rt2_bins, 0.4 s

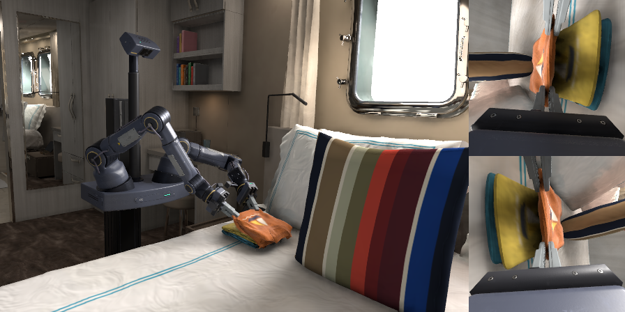R 582 125 88, 79 35 -50, 53 3 85, 6. L 576 251 88, 82 -27 -50, -52 -3 -85, 7. Base. Camera 1558 -845 548, -71 69 -15, 69 72 3

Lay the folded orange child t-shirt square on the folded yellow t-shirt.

0 110 128 113 129 124 128 255 110 127 113 128 125 128 244 128 128 128
